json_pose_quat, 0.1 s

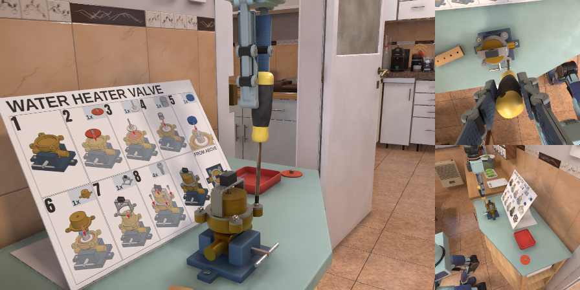R 436 203 1106, 0 0 -100, -3 -100 0, 33. Base. Camera 240 718 1157, 44 -87 -23, -90 -44 -3
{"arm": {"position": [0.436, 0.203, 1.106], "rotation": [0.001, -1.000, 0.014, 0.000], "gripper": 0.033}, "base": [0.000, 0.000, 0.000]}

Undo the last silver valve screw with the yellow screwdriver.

{"arm": {"position": [0.435, 0.203, 1.104], "rotation": [0.001, -0.972, -0.237, 0.000], "gripper": 0.023}}
